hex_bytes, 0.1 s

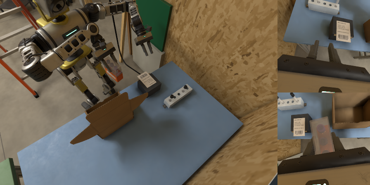R -144 574 495, 41 82 -41, -70 0 -72, 44. L 66 650 684, 39 68 -62, -85 0 -53, 29. Base. Camera 1656, 0 86 50, 100 1 0

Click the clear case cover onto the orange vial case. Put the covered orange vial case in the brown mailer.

800800800800800800B1C800800800800800800BCE8138007F4
